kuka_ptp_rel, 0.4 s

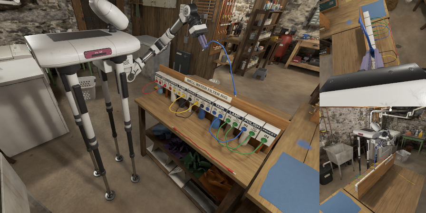R joints -2 116 48 81 71 91 -6, 547 -425 1406, 2 -65 -76, -100 0 -3, 11. Torso joints 668. Base. Camera -282 -943 1625, 55 59 -59, 75 -66 4

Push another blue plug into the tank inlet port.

PTP_REL {A1 15.02, A2 0.33, A3 6.08, A4 -6.82, A5 1.45, A6 4.33, A7 27.97}
GRIP(0.0)
